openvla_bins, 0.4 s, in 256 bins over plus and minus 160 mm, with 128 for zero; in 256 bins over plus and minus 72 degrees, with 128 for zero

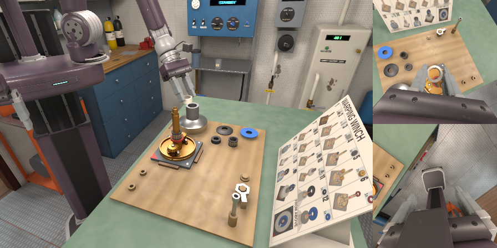R -431 15 483, 3 85 53, -87 29 -41, 94. L 1 -94 704, 39 92 5, -78 36 -52, 36. Base. Camera 548, -3 -85 -53

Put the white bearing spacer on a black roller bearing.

127 128 128 128 128 128 255 102 140 134 128 128 128 1 128 128 128
